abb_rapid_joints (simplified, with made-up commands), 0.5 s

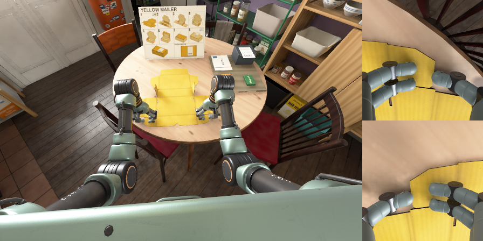R joints 24 -6 86 2 -109 -86, 538 -167 763, 0 13 -99, 2 99 13, 19, tips 0 -20 131, 12 16 131, -12 16 130. L joints 25 -10 83 -1 -108 -87, 541 138 763, 0 -14 -99, 1 99 -14, 19, tips 0 20 131, 12 -15 131, -12 -16 130. Torso joints 647. Base. Camera 123 -6 1395, 54 -4 -84, -8 -100 0
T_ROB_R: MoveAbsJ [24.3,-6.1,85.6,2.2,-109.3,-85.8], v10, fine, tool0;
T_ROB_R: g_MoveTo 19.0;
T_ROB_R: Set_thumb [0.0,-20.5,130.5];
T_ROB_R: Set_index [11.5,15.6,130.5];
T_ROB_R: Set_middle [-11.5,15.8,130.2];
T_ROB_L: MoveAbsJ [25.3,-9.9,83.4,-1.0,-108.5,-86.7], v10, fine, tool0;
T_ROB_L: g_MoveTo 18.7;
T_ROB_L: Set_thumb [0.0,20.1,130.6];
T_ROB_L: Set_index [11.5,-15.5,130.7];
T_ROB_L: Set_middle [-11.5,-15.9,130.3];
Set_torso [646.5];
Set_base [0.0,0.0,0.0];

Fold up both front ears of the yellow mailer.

T_ROB_R: MoveAbsJ [24.6,-5.7,88.6,5.7,-111.7,-84.8], v50, fine, tool0;
T_ROB_R: g_MoveTo 4.0;
T_ROB_R: Set_thumb [0.0,-11.9,127.7];
T_ROB_R: Set_index [11.5,15.9,130.2];
T_ROB_R: Set_middle [-11.5,16.0,130.3];
T_ROB_L: MoveAbsJ [25.7,-9.4,86.3,3.1,-111.1,-85.7], v50, fine, tool0;
T_ROB_L: g_MoveTo 4.1;
T_ROB_L: Set_thumb [0.0,12.4,127.7];
T_ROB_L: Set_index [11.5,-15.4,130.8];
T_ROB_L: Set_middle [-11.5,-16.2,130.7];
